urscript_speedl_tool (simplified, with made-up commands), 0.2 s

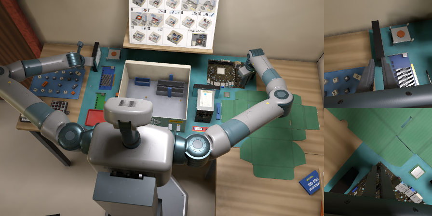R 458 1518 929, 0 100 0, -88 0 -48, 8. L -429 1422 1022, 7 82 57, 99 0 -11, 18. Base. Camera 2401, -1 89 45, 100 1 0

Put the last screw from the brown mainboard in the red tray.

right: speedl(in_tool([-0.004, 0.073, -0.110, 0.00, 0.00, 0.00]), a=5)
right: rq_move(255)
left: speedl(in_tool([0.000, 0.000, 0.000, 0.00, 0.00, 0.00]), a=5)
left: rq_move(220)
set_base([0.000, 0.000, 0.00])
